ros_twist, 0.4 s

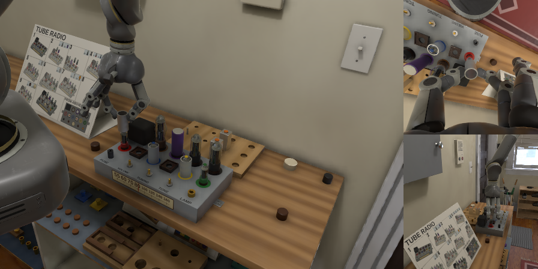R 425 282 165, -3 4 -100, -62 78 5, 22, tips 0 -23 175, 30 98 175, 0 22 177, -30 94 176. Base. Camera 53 -463 610, 57 63 -52, 77 -63 7

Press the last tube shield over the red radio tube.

twist: {linear: {x: 0.001, y: 0.001, z: -0.032}, angular: {x: 0.00, y: 0.00, z: 0.00}}
gripper: {position: 0.008}
thumb: {thumb_x: 0.000, thumb_y: 0.000, thumb_z: 0.000}
index: {index_x: 0.000, index_y: 0.000, index_z: 0.000}
middle: {middle_x: 0.000, middle_y: 0.000, middle_z: 0.000}
ring: {ring_x: 0.000, ring_y: 0.000, ring_z: 0.000}
cmd_vel: {linear: {x: 0.000, y: 0.000}, angular: {z: 0.000}}
